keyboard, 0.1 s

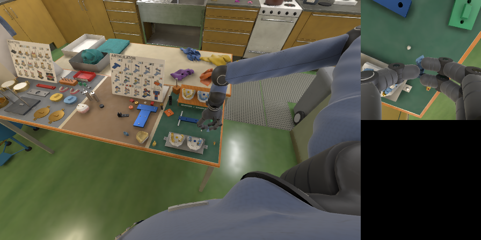R 167 732 508, -1 100 0, 99 1 17, 0, tips 0 -13 159, 15 9 160, -15 10 160. Base. Head -20 52. Camera 796, 0 79 61, 100 0 0

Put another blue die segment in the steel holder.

> a4 r5 s3 e9 x1
